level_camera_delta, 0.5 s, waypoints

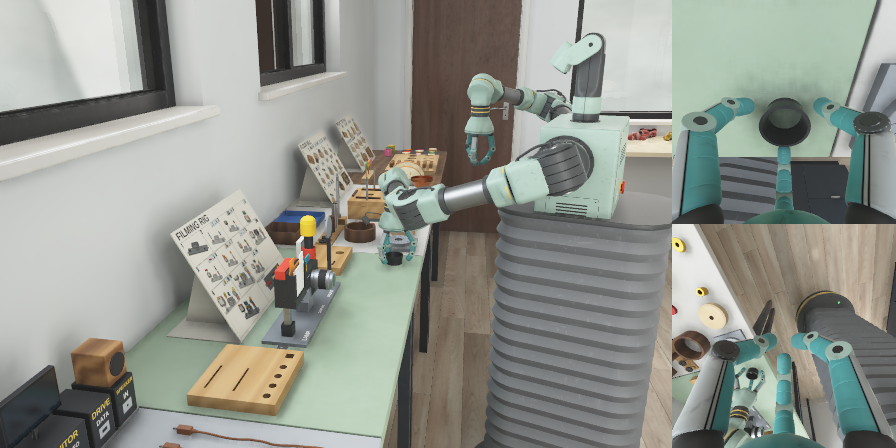R 468 391 1919, 0 100 0, 49 0 -87, 19, tips 0 -18 146, 15 9 147, -15 9 146. L 168 645 1706, 1 100 0, -30 0 95, 76, tips 0 46 147, 40 -23 146, -40 -23 147. Base. Camera 670, -1 30 95, 100 2 0

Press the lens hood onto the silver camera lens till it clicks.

R500500501500500500501t500500500i500500500m499500500 L500504500501500501482t500491499i492505500m508504500 B500500500
